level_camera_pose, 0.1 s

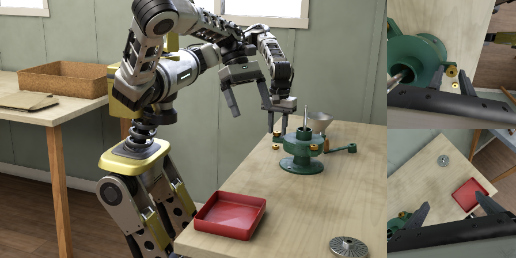R 156 333 1156, 32 86 -39, -78 0 -63, 110. L 290 508 1484, 0 100 0, -86 0 51, 36. Base. Camera 1425, 0 32 95, 100 0 0
R539583539532586461422500437110 L573627621500600500414500551036 B500500500

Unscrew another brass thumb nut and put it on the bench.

L573627621500600500444500583036
